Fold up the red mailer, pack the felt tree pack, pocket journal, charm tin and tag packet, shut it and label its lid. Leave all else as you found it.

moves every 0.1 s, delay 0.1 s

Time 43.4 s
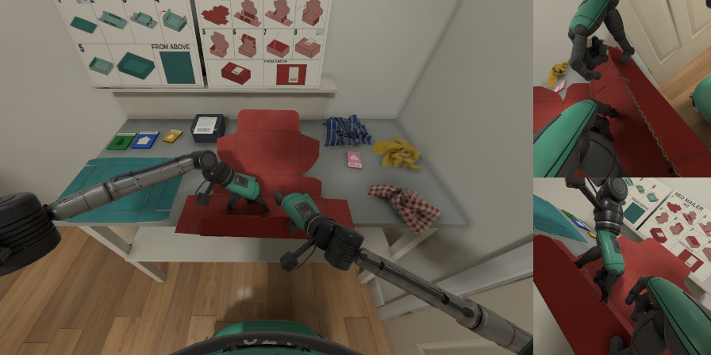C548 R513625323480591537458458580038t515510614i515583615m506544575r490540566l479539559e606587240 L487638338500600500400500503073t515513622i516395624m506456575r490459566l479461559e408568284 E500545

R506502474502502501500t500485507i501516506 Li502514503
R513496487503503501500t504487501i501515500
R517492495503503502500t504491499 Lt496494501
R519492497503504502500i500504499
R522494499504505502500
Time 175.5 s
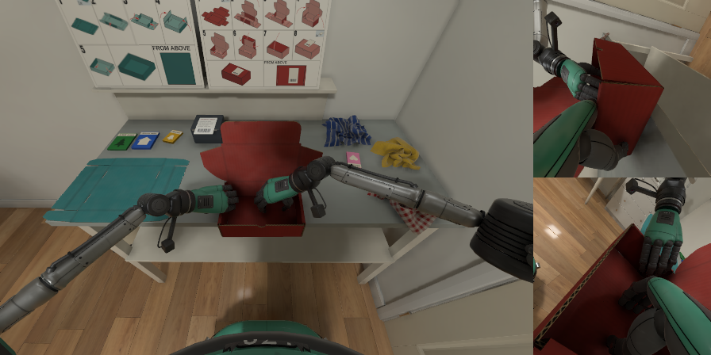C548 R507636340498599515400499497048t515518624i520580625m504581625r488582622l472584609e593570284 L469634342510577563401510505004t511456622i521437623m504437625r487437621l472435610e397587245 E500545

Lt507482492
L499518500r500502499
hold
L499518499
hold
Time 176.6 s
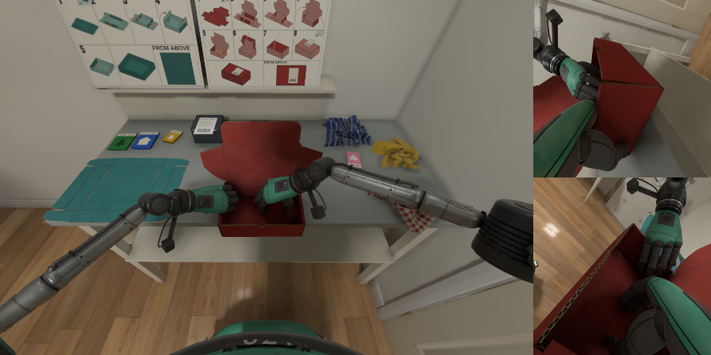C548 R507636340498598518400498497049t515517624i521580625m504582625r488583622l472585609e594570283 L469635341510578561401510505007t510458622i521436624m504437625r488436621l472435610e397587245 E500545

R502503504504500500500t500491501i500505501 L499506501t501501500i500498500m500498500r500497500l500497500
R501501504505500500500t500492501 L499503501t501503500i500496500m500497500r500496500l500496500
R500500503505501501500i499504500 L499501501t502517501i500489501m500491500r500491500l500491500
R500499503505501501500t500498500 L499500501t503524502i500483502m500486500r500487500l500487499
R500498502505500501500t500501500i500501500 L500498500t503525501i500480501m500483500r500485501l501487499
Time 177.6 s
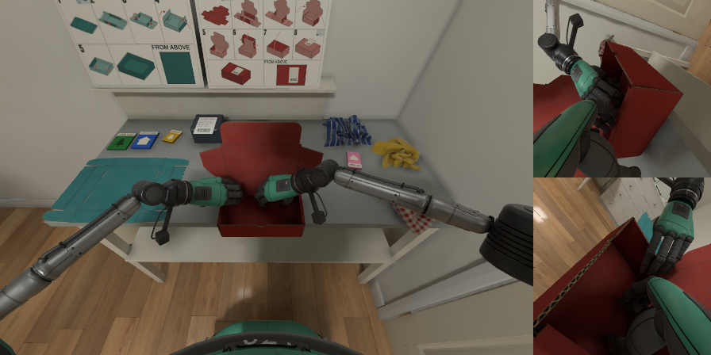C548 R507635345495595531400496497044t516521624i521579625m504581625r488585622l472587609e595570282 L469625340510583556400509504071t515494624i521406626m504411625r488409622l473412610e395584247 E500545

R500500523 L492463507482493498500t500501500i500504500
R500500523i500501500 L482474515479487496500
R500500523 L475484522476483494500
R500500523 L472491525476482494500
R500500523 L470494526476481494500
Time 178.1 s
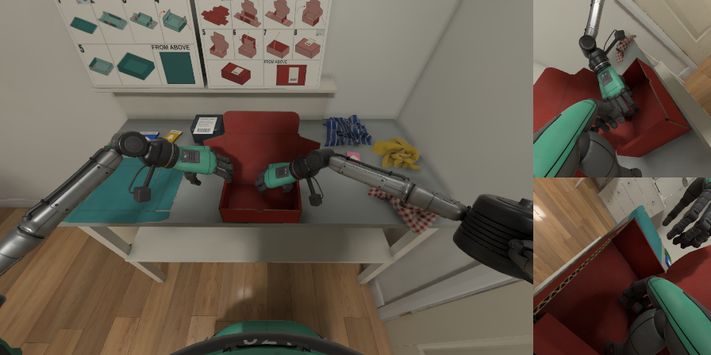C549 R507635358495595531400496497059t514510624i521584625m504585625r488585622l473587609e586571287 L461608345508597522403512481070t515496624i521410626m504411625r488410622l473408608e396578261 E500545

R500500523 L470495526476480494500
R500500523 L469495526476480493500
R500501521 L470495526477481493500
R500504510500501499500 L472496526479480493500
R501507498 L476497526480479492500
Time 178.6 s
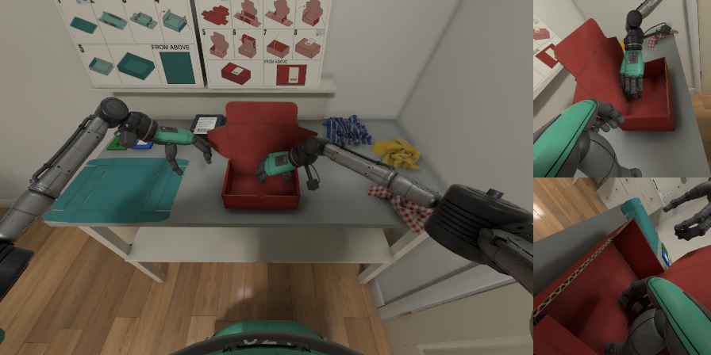C549 R507635369495595531400496497059t514510624i521584625m504585625r488585622l473587609e578571291 L446605357519597484417507445070t515496624i521410626m504411625r488410622l473408608e402573274 E500545

R501505494 L485499526484477490500
L494500525489474488500
Rt503499500 L499502525492473487500
R500504498t503499501 L501503524494473487500
Rt504499501i502499500 L502504524494473487500
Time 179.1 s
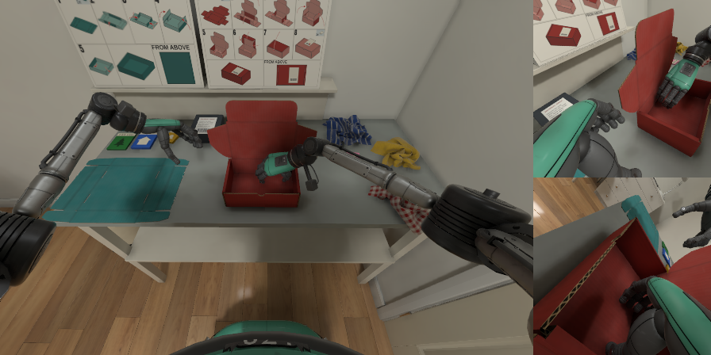C549 R507636369496595531400496498060t513510624i520585625m504585625r488585622l472587609e579571290 L442605371549584475449504414070t515496624i521410626m504411625r488410622l473408608e407572279 E500545

L503504522495474487500
L502502515497483492500
Rt505499500 L501501506499493497500
hold
Rt505499500
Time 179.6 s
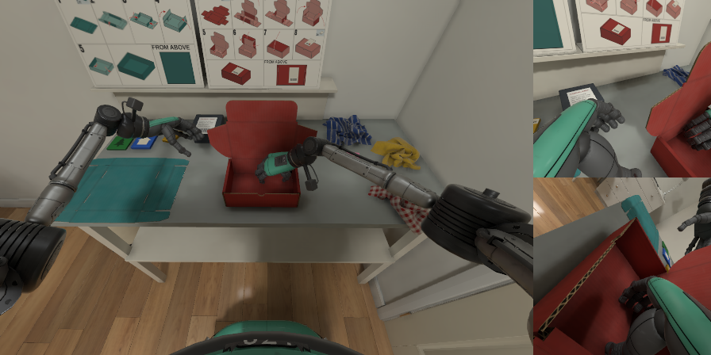C549 R507636369496595531400497498060t513509624i521584625m504585625r488585622l472587609e579571291 L443605379566574487477503403070t515496624i521410626m504411625r488410622l473408608e408575278 E500545

Rt505499500
hold
Rt506499500 L500501500
L500502499
hold
hold
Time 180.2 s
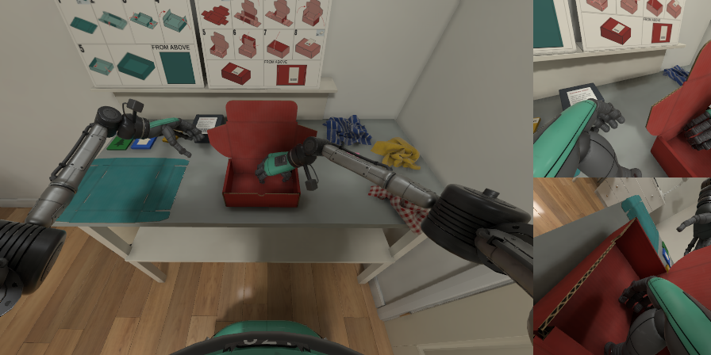C549 R507636369496595531400497497060t514509624i521584625m504585625r488585622l472587609e579571291 L443606378566574487477503403070t515496624i521410626m504411625r488410622l473408608e408575278 E500545

Rt506500501
hold
R501506498
R501509498i500499500
R501511498
R501513498i499500500
R502514498
Ri500501501
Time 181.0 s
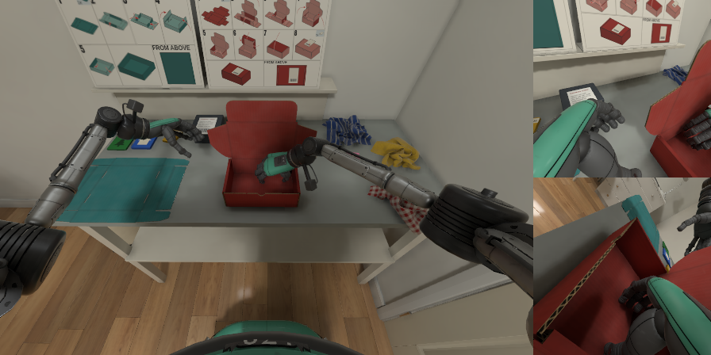C548 R507636369496595532400497497061t514508625i521583625m504585625r488585622l472587609e578571291 L443606378566574487477503403070t515496624i521410626m504411625r488410622l473408608e408575278 E500545

Rt507502500
hold
R502514499499500500500t508502500
Rt508502500i501502500
Rt508503500
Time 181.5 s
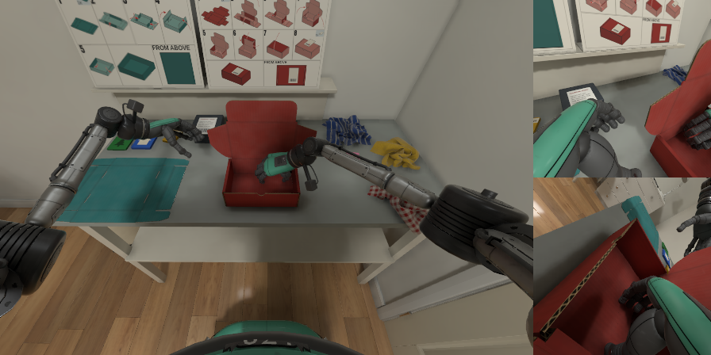C548 R507636369495595532400496497061t514508624i521583626m504585625r488585622l472587609e578571291 L443606378566574487477503403070t515496624i521410626m504411625r488410622l473408608e408576278 E500545

R502515499 L505501501
Ri501502500 L516501500500499500500
Rt508504501 L525501498
Rt509504501i501503500 L529501498500499500500
L524502493500498500500
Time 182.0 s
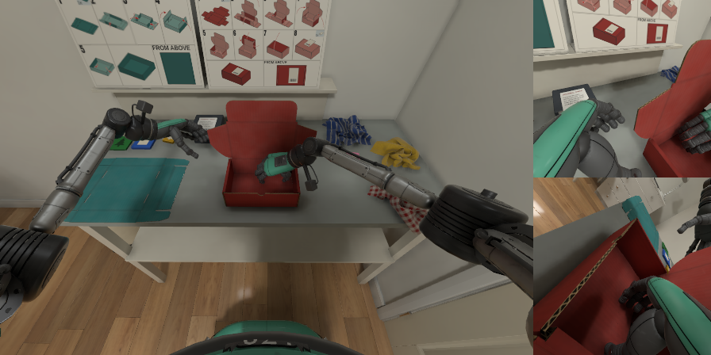C548 R507636369496595532400497497060t514508624i521584625m504585625r488585622l472587609e578571291 L452605377566574488479504402070t515496624i521410626m504411625r488410622l473408608e409578276 E500545

L513502482501498500500
Ri500502501 L504502473502498500500
R501516498 L501502470502498499500e478508466
L506503471503497499500i500501500
L515504475507496499500
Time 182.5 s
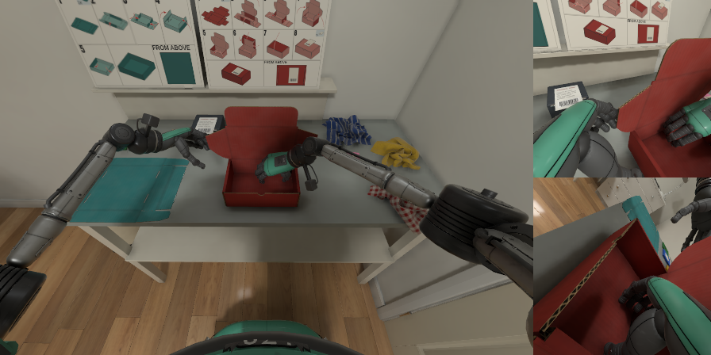C548 R507636369496595532400497497060t514508624i521583626m504585625r488585622l472587609e578571291 L456606364566575495484508402072t515496624i521407625m504411625r488410622l473408608e401583262 E500545

Rt509505500 L522505481510496501500i500504500
Ri501504500 L527505489511495505500i501505500
L529504497512495509500i501505500
Rt510505500 L529503504511494511500i502504500
L527502509510493513500i502502501
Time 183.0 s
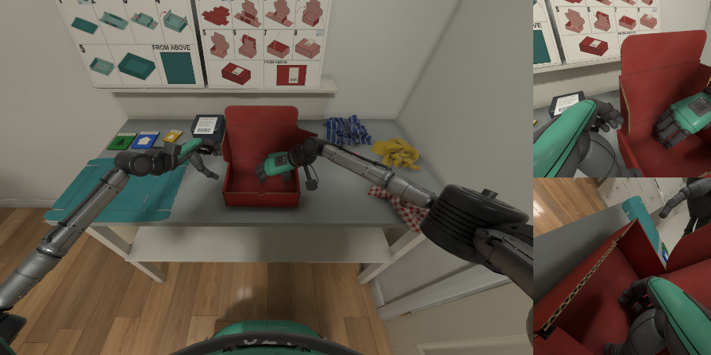C548 R507636369496595532400497497060t514509624i521584625m504585625r488585622l472587609e578571292 L468607359558580517492526404069t515496624i520412625m504411625r488410622l473408608e402588252 E500545

L526502514509493513500
L524502519509492513500
Rt510505501i500504500 L522502522509492513500i501499500
L519502524508492513500i501497500
Rt510506501 L517502525507492513500i501496500
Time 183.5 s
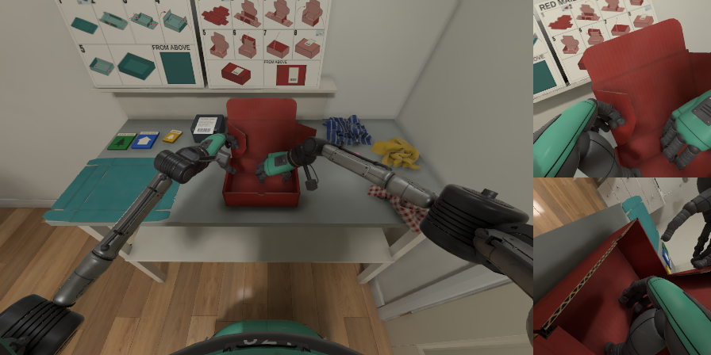C548 R507636369496595532400497497060t514509624i521584625m504585625r488585622l472587609e578571292 L478607368535586537498541409068t515496624i521414626m504411625r488410622l473408608e418596257 E500545

L513502521506493510500i501496500
Rt510505500 L508501513503496506500i501496500
R501516498i501503500 L502502507
Li500497499
L499503504500500500500m500498500
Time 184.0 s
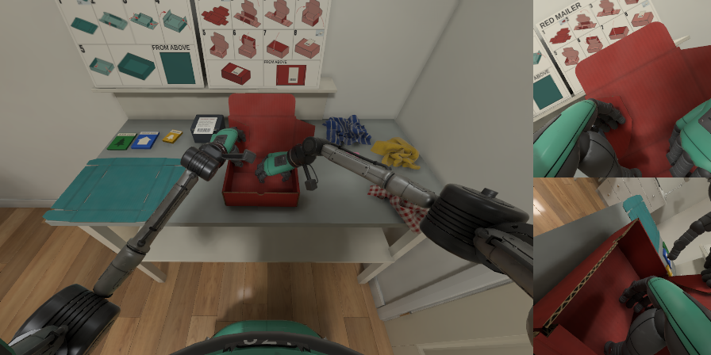C548 R507636370497595532400497497060t515510624i521585625m504585625r488585622l472587609e578571292 L481607373524586544500546411069t515496624i522412626m504412625r488410622l473408608e426598260 E500545

Rt510504500 Li499497499
L500502503m500498500
R501514498t511499500i501507500m500505500r500505500l500505499 L499501493498501501500t500495500i499504500m500504500r500505500l500505501
R500512498t511498500i501508500 L497499472496505503500t501493500m500502500
R500509499t511496500i501509500 L495498454493508504500t501485500i499509501m500504500
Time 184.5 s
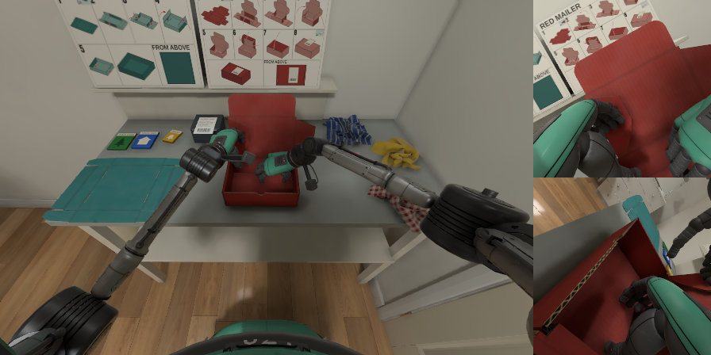C548 R507636369496595532400497497064t515509624i521588625m504588625r488589622l472591608e578571291 L481607367524587542497544410063t515492624i521414625m504413625r488413622l473413609e423598257 E500545

R500506499t510496501l500501500 L495497446492509504500t501476497i500513499m500507499
R501503499t510496501 L497497452494512506500t500502500i501500500m500502500
R502500499t509496500i500497500 L502498467497518509500i500496500
R502491498t507496500i499496500 L505499483499524512500t499514501
R502476499i499496500 L506500495501527513500
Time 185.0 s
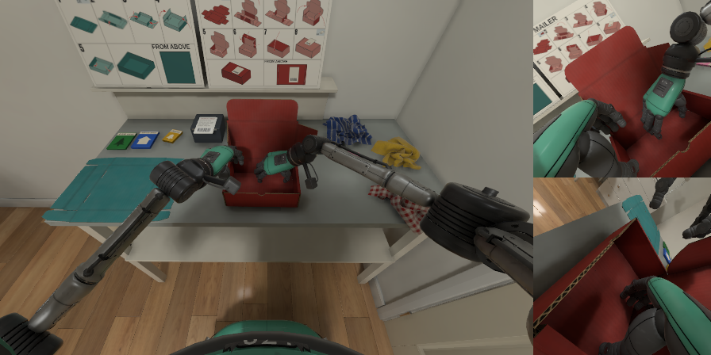C549 R507634369497595531400498497071t524504625i522591625m504589625r488590622l472592608e579570291 L480606346521593530468535412057t515489624i521417625m504416625r488415622l473413609e407593250 E500545

R502460499t495499500 L507502502502528513500i500499500
R504451498t492501499e518479503 L507501504503528512500
R511451496497503501500t492501499 L507501505504528512500
R523456496492508503500 L507501504504528512500
R535468496486513504500t498500500 L508502504504528512500
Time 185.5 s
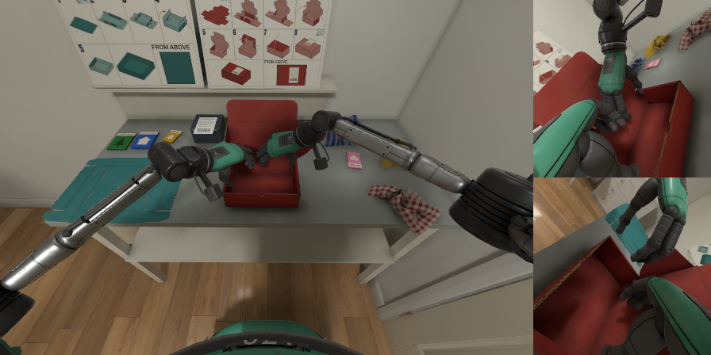C549 R512612367496596527400495502070t516504624i521590625m504589625r488590622l472592608e589562291 L484607348513595527423527442059t515490624i521416625m504416625r488415622l473413609e400581262 E500545

R544482497482517505500 L508501505503527512500
R549493497479520506500 L508501505503527512500
R551497496478522507500 L508501504504527512500
R550497496478522507500e520493488 L507506505504526511500
R551497496478521506500 L506515509503522510500
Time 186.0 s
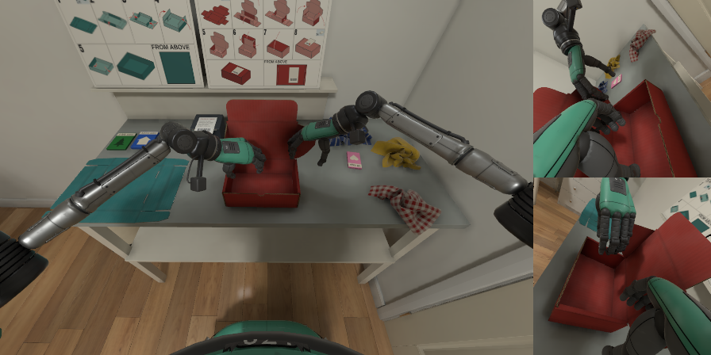C549 R536606364489599494408492539070t516504624i521590625m504589625r488590622l472592608e600558285 L487609350506595530401510487060t515490624i521416625m504416625r488415622l473413609e404575274 E500545

R548497497479521506500 L504526513502516508500
R543498501481522508500 L502535516501508504500
R532499507484523510500 L500542516
R518501514487525511500 L500544513
R505501519490526512500 L499542509
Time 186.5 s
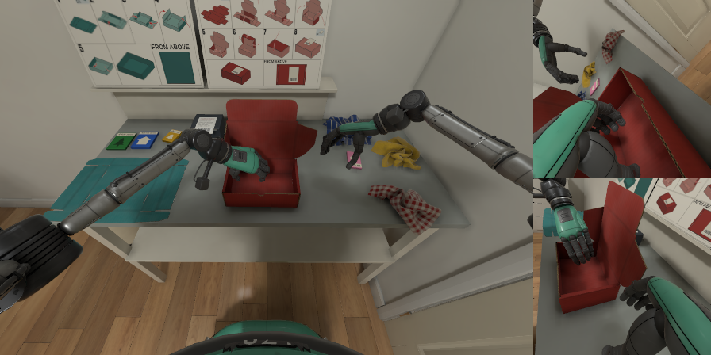C549 R554605365465590473433496574070t516504624i521590625m504589625r488590622l472592608e605558281 L488626358503595530400503502060t515490624i521416625m504416625r488415622l473413609e413578279 E500545

R499502522493526513500 L499535505
R497503523494526514500e499506497 L499524502
R497503523494527513500 L500512500
R497502519495522511500
R498502510497512506500
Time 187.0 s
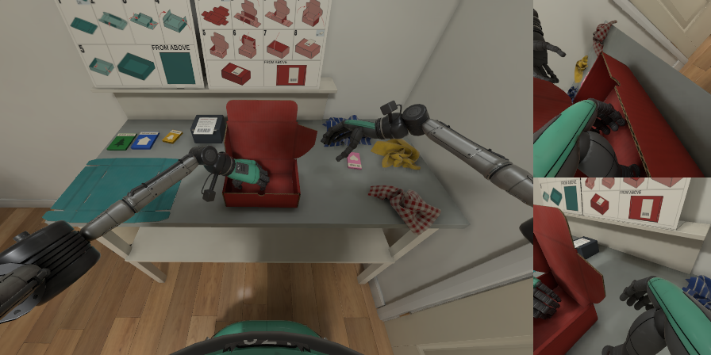C548 R552605377438576484470496595070t516504624i521590625m504590625r488590622l472592608e604561280 L488636359504595531400503501060t514491624i521416625m504416625r488415622l473413609e417581279 E500545

R499501504 Lt501500500
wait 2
L499505500t502500501
L499508500i501500500
L499511499
L498513499i501499500
